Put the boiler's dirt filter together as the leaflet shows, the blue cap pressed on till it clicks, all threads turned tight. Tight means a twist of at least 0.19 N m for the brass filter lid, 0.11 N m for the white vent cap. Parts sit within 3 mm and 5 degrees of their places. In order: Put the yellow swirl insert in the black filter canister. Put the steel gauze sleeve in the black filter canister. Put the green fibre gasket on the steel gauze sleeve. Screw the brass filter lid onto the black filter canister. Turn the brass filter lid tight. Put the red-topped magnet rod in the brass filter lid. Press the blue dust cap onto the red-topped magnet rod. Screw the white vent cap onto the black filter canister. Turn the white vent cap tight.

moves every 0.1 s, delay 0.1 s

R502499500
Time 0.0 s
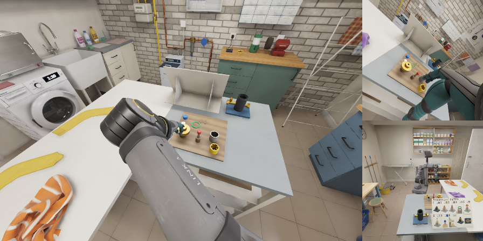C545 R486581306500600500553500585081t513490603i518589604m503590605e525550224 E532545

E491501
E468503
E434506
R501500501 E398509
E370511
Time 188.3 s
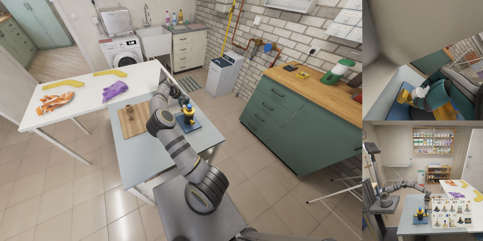C550 R500645403502600497599499515011t511523604i513555605m505538553e477589320 E474550

R500499500499481501500t501499500i500501500
R500499500499458502500
R500499500499439502500t500499500
R501500499499431502500t500496500i500503500
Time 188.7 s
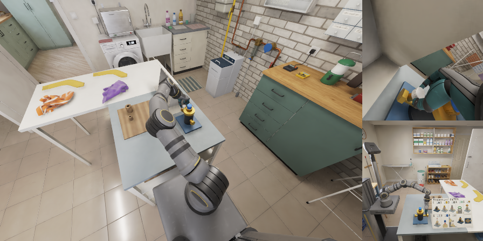C550 R500645404501600497593500537014t512521604i513557605m505538553e476581314 E474550

R501501499499429502500t500496500i500504500
R501501499499433502500t500499500i500501500
R500499500501450502500m500499504
R500497500501471501500t501503500i500497500m500499510
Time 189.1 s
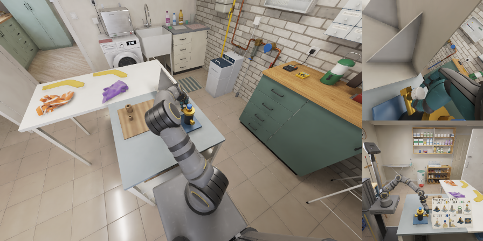C550 R500646403501600495541504591018t512518604i513560605m505538553e489564310 E474550

R499497501501487500500t501505500i500495500
hold
R500499501500498500500t501504500
R501500500500502501500i501496499
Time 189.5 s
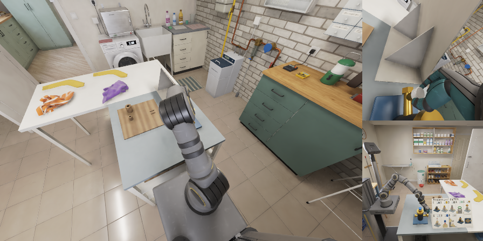C550 R500645404502600497524503597013t512521604i513556606m505536562e493561309 E474550

R501501500500521500500t501511498i502489497m500500498
R501501500500542499500t502517495i503482494m500500497
R500500500501560498500t501518494i502483494
R499498501502568497500t502518494i502482494m500500497
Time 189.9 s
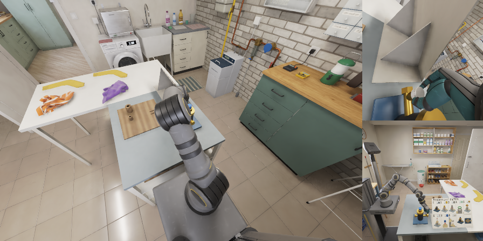C550 R500645404501600496548503588010t512523604i514554605m505537560e482568310 E474550

R499498501502571497500i502483494
R500498500501568497500t503517495m500500497
R500499500501550497500t503516495i502485495
R500499500500530498500t503512497i501489497
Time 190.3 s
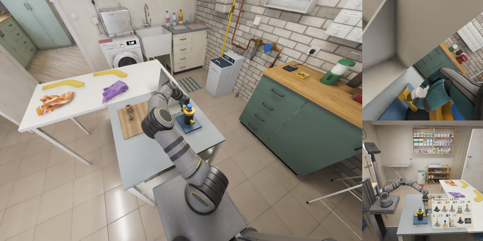C550 R500645404501600497595500530010t511523604i513554605m505537557e476586318 E474550

R500499500500513499500t501504499i500496499m500500501
R500499500500502500500t500499500i501500500
R500499500500481501500t500498500i500501500
R500499500499458502500t501500500i500499500
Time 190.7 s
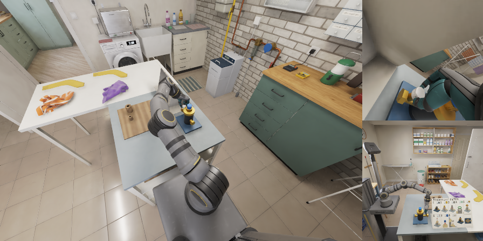C550 R500645404502600497599499514012t510522604i513556606m505537558e477588320 E474550

R500499500499440502500t501500500i500499500
R501499499499432502500t500497500i500502499
R501501499499429502500t499495500i500503499
R501501499499432502500t499498500i500502500
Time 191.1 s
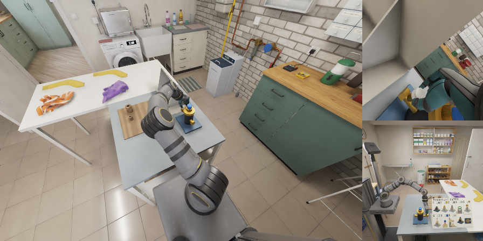C550 R500645404501600496572502569015t511519604i513557605m505537558e480571310 E474550

R500499500500450501500t500501500i500501500m500500502
R500497500501471501500t502504500i500498500m500500505
R500497500501488501500t502506500i500495500
Ri500496500
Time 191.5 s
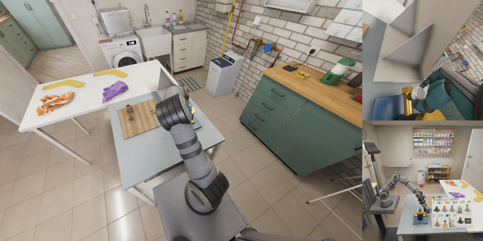C550 R500645404502600496526503596015t512520604i513558605m505536561e492562309 E474550

R501499501500498501500t501502500i500498500
R500499501500498500500t501509498i501492498m500500498
Rt501516495i502485495m500500497
Rt502518494i503483494
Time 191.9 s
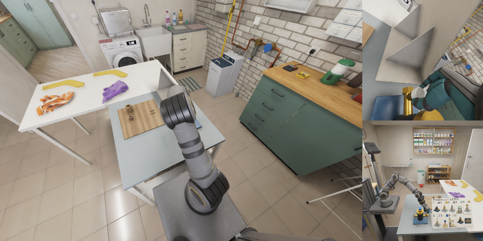C550 R500645404502600497523503597012t512522604i513556605m505537562e493561309 E474550

Rt502517495i502485495m500500497
Rt501511498i501491498
Rt501510498i500492498m500500497
Rt501509498i500493498
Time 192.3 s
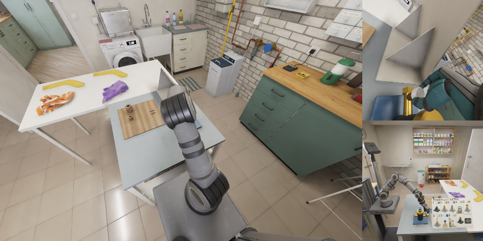C550 R500645404502600497523503597011t512522604i513555605m505537558e493561309 E474550

R501501500500512500500m500500497
R501501500500533499500
R501500500500553498500m500500498
R500499500501565497500m500500498
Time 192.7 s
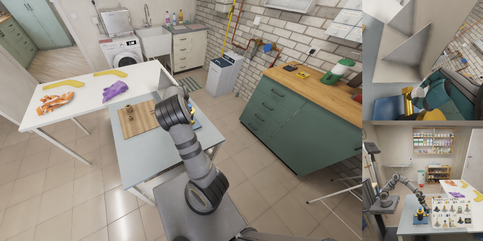C550 R500645404501600496548503588011t513522604i513555605m505537555e484566309 E474550

R500499501502570497500t500511498i501491498
R500499500502571497500t501513497i502489497m500501498
R500500500501560497500t501515496i502487496
R501500499500539497500t502516495i502485495
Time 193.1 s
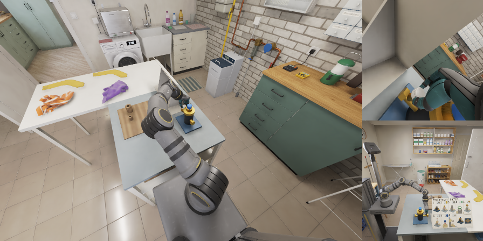C550 R500645404501600497595500530011t511523604i513556605m505538553e476585317 E474550

R501500499500520498500t501508498i501492498
R501500499500508499500t500499500i499500500m500499501
R501499499500492501500t500498500i500501500
R501499500499469501500t500498500i500502500e489477477
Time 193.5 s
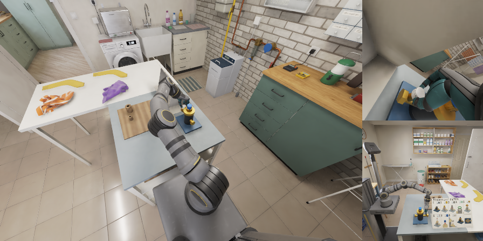C550 R500645404502600497599499514013t511521604i512557605m506537553e477589321 E474550

R500499500499447502500t501500500i501500500
R500500499499435502500t500499500i500501500
R501500499499430502500t500497500i500502500
R501502499499429502500
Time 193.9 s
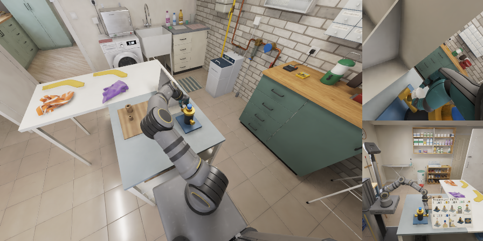C550 R500645404501600496572502569015t512519604i513558605m506537553e477574311 E474550

R501500500500440502500t500499500i500501500m500500502
R500498500501461501500m500500505
R499496501502480501500t501506500i500495500m500500509
hold
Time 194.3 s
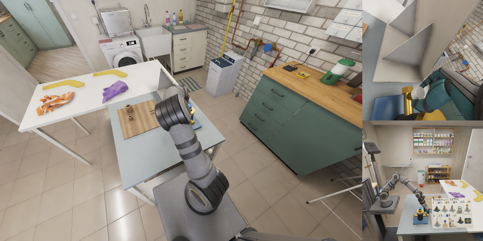C550 R500645404502600497526503596016t512519604i513558605m506536558e491562309 E474550

R500499500500497501500
R501499500500498500500t501504499i500497499m500500501
R501500500499510500500t502511497i502490497m500500498
R501501501500532499500t502518494i503483494m500500497
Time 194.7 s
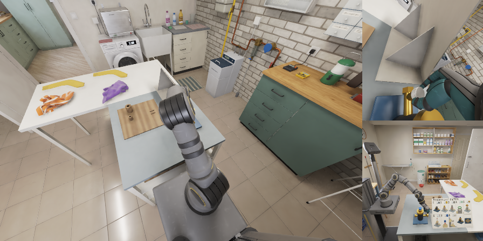C550 R500645403502600497525503597011t512522604i513556605m506537562e492562309 E474550

R500500501500553499500
R500498501501565497500t502518494i502483494m500500497
R499498501502570497500
R500498501502571496500m500500497
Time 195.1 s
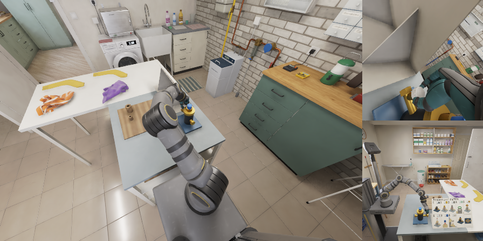C550 R501645404501600496577502564010t512523604i514554605m506537558e476576311 E474550

R500498500502560497500t503519494
R500499500501540497500
R500498499500520499500t503509498i501491498
R500498500500508500500t501500500i500499500m500500501
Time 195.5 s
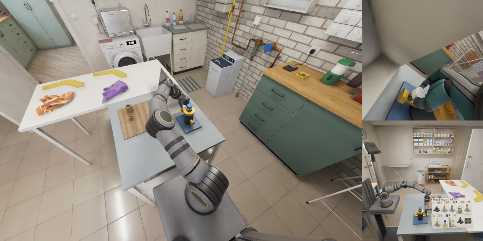C550 R500645403502600497599498515010t510523604i514555605m506537556e476589320 E474550

R501498500499492501500t500499500i500501500
R501499500499469501500t500498500
R501499500499448502500t501500500i500499499
R500499499499435502500t501500500
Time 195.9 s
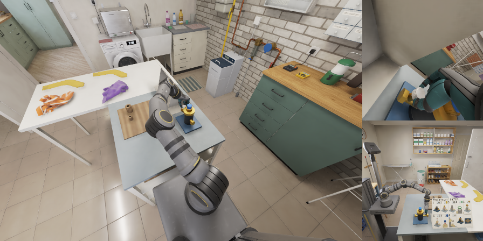C550 R500645404501600497593500538013t511521604i513557605m506537557e475584316 E474550

R501500499499430502500t500497500i500503500
R501501499499429502500
R501500499500440502500t499499500i500501500
R500498500501461501500t501500500m500500502
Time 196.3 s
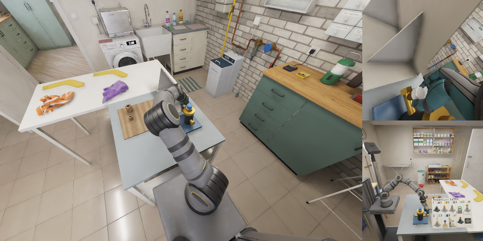C550 R501646404501600495541504591017t511518604i513559605m506537557e486565310 E474550

R499497501502480501500t502506500i499497500m500500505
R499498501501492500500
Ri499497500
R501499500500498500500i500498500
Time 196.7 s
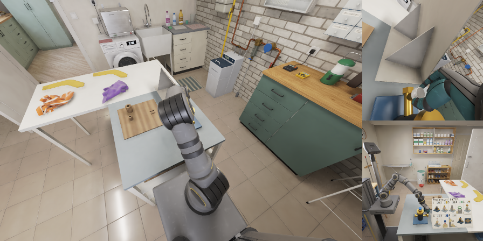C550 R500645404502600497524502597013t512521605i512557605m506536562e492562309 E474550

Rt502510498i502491498m500500498
Rt502517495i503485495m500500497
Rt502519494i503483494
Rt501520494i502482494m500500497
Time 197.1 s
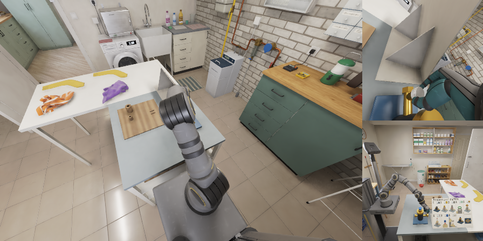C550 R500645403502600497523502597010t513523604i514555605m506537560e492561309 E474550

Rt501519494m500500497
hold
R500500501500504500500i503483495m500500497
R501501500499522500500
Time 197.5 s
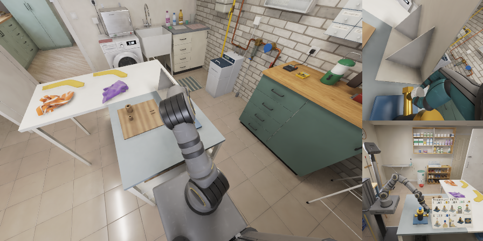C550 R500645403502600497524502597010t512523605i513555605m506537557e492561309 E474550

R501500501500543499500t501517494i503485495m500500497
R500500501501560498500t501516495i502486495
R500499501502568497500t502515496i502488496m500501498
R500499500502571497500i501488496
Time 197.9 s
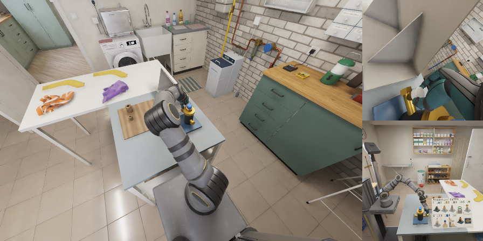C550 R501645404501600496570502571010t510522604i514554605m506537554e478574310 E474550

R500499500501568497500t504517495i501487496
R500500500501551497500
R500500499500530498500t503513497i501490497
R500499499500513499500t501504499i501496499
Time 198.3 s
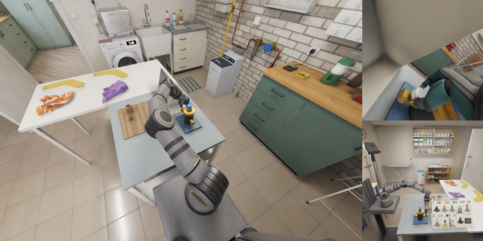C550 R500645404502600497599499517010t510523604i513555605m506538553e476589320 E474550

R501499499499502500500t500499500i501500500
R501499500499481501500t500498500i501500500
R501499500499458502500t500499500i501499500e488469471
R500500500499440502500t500499500i500500499
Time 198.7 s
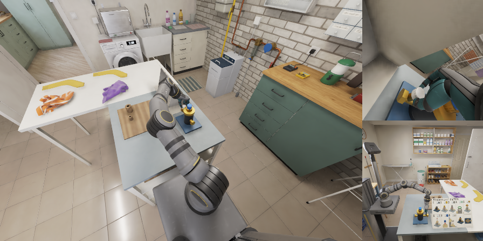C550 R500645404501600497596500529014t510521604i514557605m506538553e475586317 E474550

R501500499499432502500t500496500i500503500
R501501499499429502500t500496500
R501500499500432502500t500499500i500501500
R500498500501450501500t501500500m500499504
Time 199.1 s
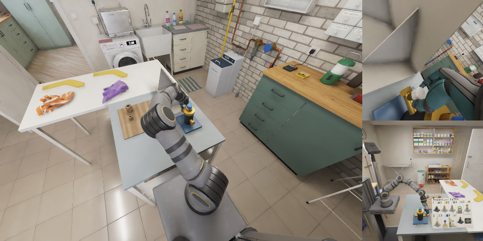C550 R500646404501600495549504587018t510518604i514559605m506538553e482568309 E474550

R500497500502471501500t502504500i499498500m499499509
R499497501501488500500t502506500i499497500
R500499501500495501500i499496500
Rt501501500i500499500
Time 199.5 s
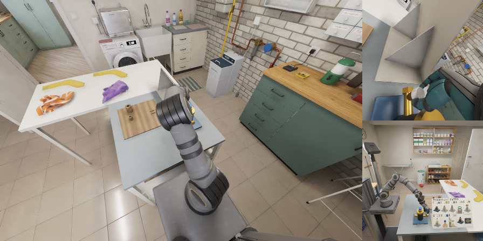C550 R500645404502600497524502597013t512521605i513557605m505536561e491562309 E474550

R501500501500502500500t502508498i501493498m501500500
R501501500500521500500t502515496i502487496m500500497
R501501500500543499500t502519494i502483494
R500499500501560498500
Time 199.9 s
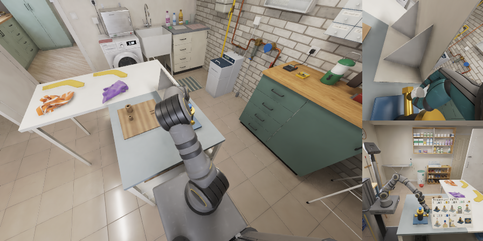C550 R500646404501600496540503591010t512523604i513555605m505537559e485566309 E474550

R500498501501568497500t502518494i503483495m500500497
R500498501502571496500
R500499500501568497500m500500497
R500499500501550497500t503519494m500500497
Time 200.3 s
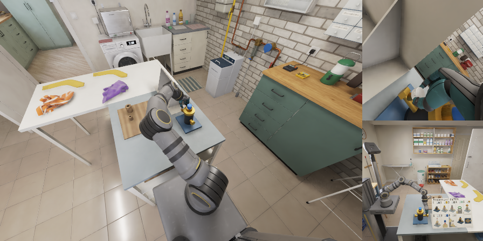C550 R500645404501600497592500538010t511523604i514555605m505537556e474584315 E474550

R500499500500529498500t503514496i501488496m500500498
R500499500500513499500t502504499i500495499m500500501
R500499500500502500500t501499500i499500500
R501499500500481501500t500498500i500501500
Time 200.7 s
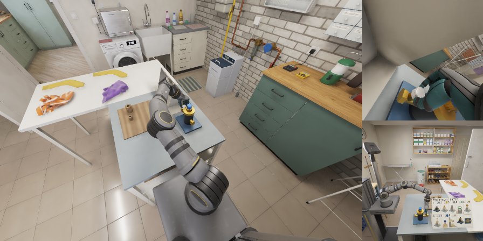C550 R500645403502600497599498513011t510522604i514556606m505537556e476591321 E474550

R501499501499458502500t501500500i500499499
R501499500499440502500t501500500i501499499
R501500499499432502500t501496500i501503500
R501501498499429502500
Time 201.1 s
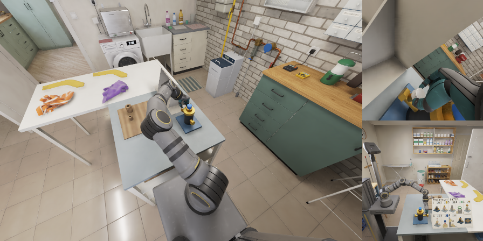C550 R500645404501600496578501562014t512520604i514557605m505537556e475578311 E474550

R501501499499432502500t499498500i500502500
R500499500500450501500t500501500i499500500m500500502
R500497501501471501500t501503500i498499500m500500506
R499497501501488501500t501505500i498497500
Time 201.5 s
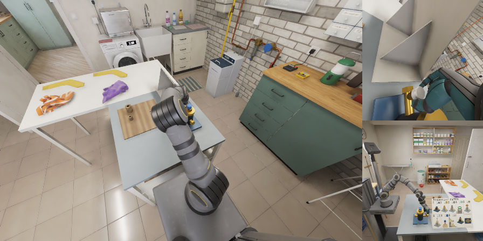C550 R500646404502600496528503596016t511519604i514559605m505536559e489563309 E474550

R500499500500495501500t501505500i499496500
Rt501500500i500497500
R501499500500498500500t501504499i501497499
Rt501511497i501490497m500500498
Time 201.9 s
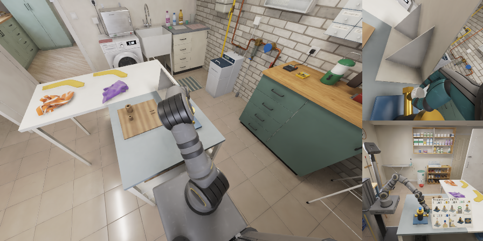C550 R500645404502600497524503597013t512521604i513556605m505536562e491562309 E474550

Rt502518495i502484495m500500497
Ri502484495
Rt502518495i503483495m500500497
hold
Rm500500497
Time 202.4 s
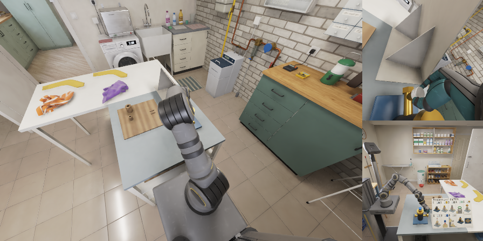C550 R500645403502600497523503597010t513523604i514554605m505537558e492562309 E474550

R500500500500512500500i502484494
R500501500500533499500
R500500501500553498500t501517495i501485495m500500498
R500499501501565497500i501486495m500500498
